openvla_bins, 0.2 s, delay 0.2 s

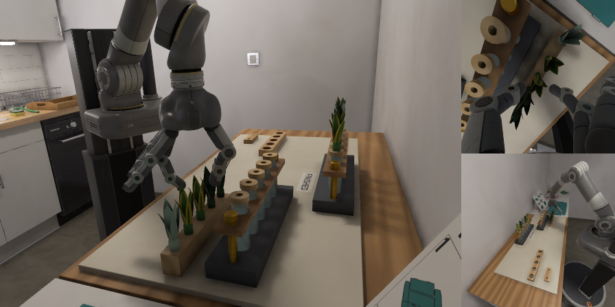R -67 48 636, 6 95 31, -99 10 -12, 45, tips 0 -36 175, 30 123 158, 0 32 178, -30 124 157. Camera 380, -5 -95 -30

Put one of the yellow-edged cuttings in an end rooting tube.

129 142 133 128 128 128 53 128 130 128 128 128 128 128 126 128 128 128 128
